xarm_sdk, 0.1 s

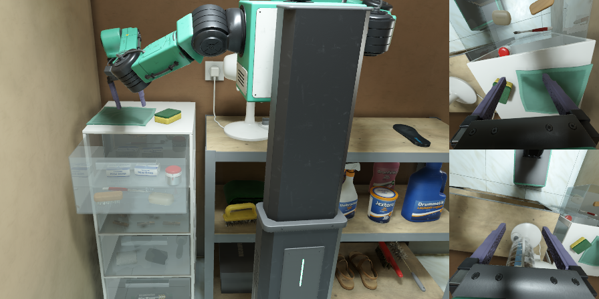R 388 -48 1125, 0 0 -100, 0 100 0, 80. L 496 438 969, 10 -18 -98, 21 97 -16, 80. Camera -829 289 1350, 91 -13 -39, -13 -99 3
right.set_servo_cartesian([387.9, -47.9, 1124.9, -179.9, -0.1, 180.0])
right.set_gripper_position(850)
left.set_servo_cartesian([496.2, 437.6, 969.1, -170.9, 7.8, 169.2])
left.set_gripper_position(850)

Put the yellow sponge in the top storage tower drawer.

right.set_servo_cartesian([387.6, -48.3, 1125.2, -180.0, 0.0, 180.0])
left.set_servo_cartesian([529.0, 387.1, 955.0, -174.1, 6.1, 159.3])
